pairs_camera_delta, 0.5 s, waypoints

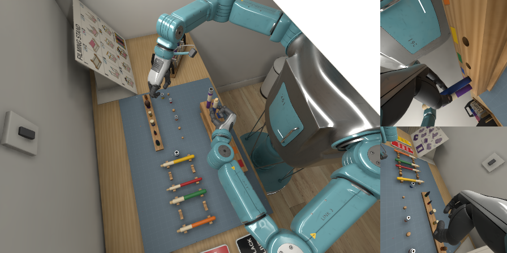R -109 -133 685, -1 45 89, -57 73 -37, 13, tips 17 28 106, 17 66 107, 7 44 74. L 98 -69 701, -45 -64 62, -88 42 -20, 4, tips 15 -33 124, 16 -60 125, 7 -44 64. Base. Camera 717, 0 -45 -89

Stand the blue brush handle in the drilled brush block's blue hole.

R: position x=+0 y=+0 z=+0 thumb thumb_x=+0 thumb_y=+0 thumb_z=+0 index index_x=+0 index_y=+0 index_z=-1 middle middle_x=+0 middle_y=+0 middle_z=+0 | L: position x=+0 y=+4 z=+7 rotation rx=-0.1 ry=+0.1 rz=-0.1 grip=-4 thumb thumb_x=+1 thumb_y=-6 thumb_z=-1 index index_x=+1 index_y=+8 index_z=-1 middle middle_x=+0 middle_y=+0 middle_z=+0 | base forward=+0 left=+0 turn_left=+0.0
